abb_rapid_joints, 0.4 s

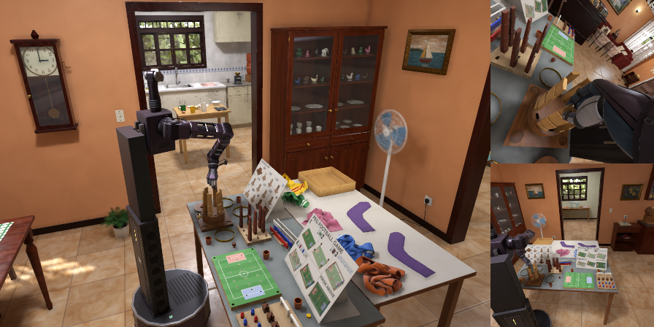R joints 83 7 -138 93 -80 71 29, 341 -92 216, 2 2 -100, -61 -79 -3, 4, tips 15 33 104, 19 51 104, 4 49 102, -9 34 56, -18 33 50. Torso joints 926. Base. Camera -534 -1723 1127, 52 77 -38, 82 -57 -2
MoveAbsJ [82.6,7.1,-138.3,92.7,-79.7,71.1,29.0], vmax, fine, tool0;
g_MoveTo 4.1;
Set_thumb [14.7,33.2,104.2];
Set_index [18.8,50.9,103.9];
Set_middle [3.9,48.9,102.4];
Set_ring [-8.6,33.6,55.8];
Set_little [-18.1,33.2,50.3];
Set_torso [925.6];
Set_base [0.0,0.0,0.0];

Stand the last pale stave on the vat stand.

MoveAbsJ [85.2,8.3,-137.5,95.4,-78.4,72.3,30.0], vmax, fine, tool0;
g_MoveTo 25.0;
Set_thumb [13.7,18.5,104.4];
Set_index [18.7,62.2,105.0];
Set_middle [3.9,60.2,104.5];
Set_little [-17.8,32.8,50.9];
Set_base [0.0,0.1,0.0];
